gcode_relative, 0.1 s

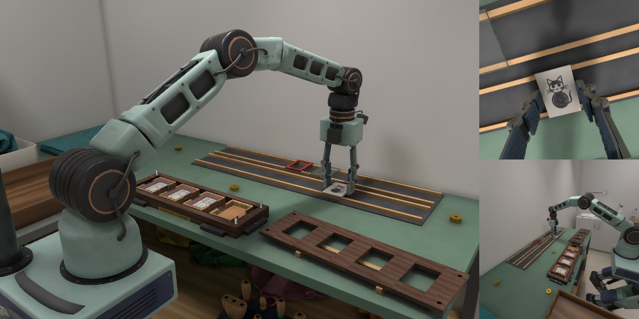R 670 -139 34, 0 0 -100, 0 -100 0, 55. Base. Camera -336 -601 512, 73 58 -35, 61 -79 -3

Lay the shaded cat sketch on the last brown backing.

G91 G1 X-2.2 Y1.3 Z8.9 A0.0 B0.0 C0.0 S47.4
